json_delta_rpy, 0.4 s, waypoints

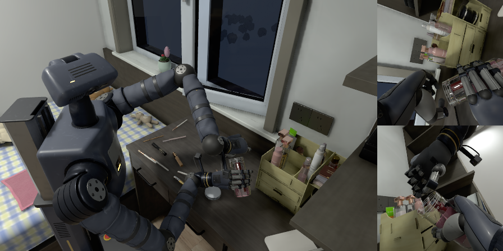R 604 22 136, 99 10 -8, 13 -70 70, 35, tips 15 22 125, 20 81 127, 4 63 125, -12 74 121, -28 83 109. L 569 74 197, 8 59 -80, -98 -9 -17, 14, tips 17 -26 106, 17 -68 108, 7 -44 73, -10 -40 63, -21 -39 58. Base. Camera 302 -675 880, 8 81 -57, 99 -10 0

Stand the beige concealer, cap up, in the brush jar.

{"right": {"position": {"x": -0.2, "y": 0.3, "z": 0.3}, "grip": 0.22, "thumb": {"thumb_x": -1.3, "thumb_y": 31.3, "thumb_z": -7.4}, "index": {"index_x": 0.9, "index_y": -9.8, "index_z": 0.1}, "middle": {"middle_x": 0.4, "middle_y": -10.3, "middle_z": -4.1}, "ring": {"ring_x": 0.0, "ring_y": -0.5, "ring_z": 0.0}, "little": {"little_x": 0.9, "little_y": -7.4, "little_z": 0.9}}, "left": {"position": {"x": -6.7, "y": 35.4, "z": 39.0}, "thumb": {"thumb_x": 0.0, "thumb_y": 0.4, "thumb_z": 0.3}, "index": {"index_x": -0.3, "index_y": 0.1, "index_z": 0.0}, "middle": {"middle_x": 0.0, "middle_y": -0.1, "middle_z": 0.3}, "ring": {"ring_x": 0.0, "ring_y": 0.0, "ring_z": 3.0}, "little": {"little_x": -0.1, "little_y": -0.2, "little_z": 1.2}}}
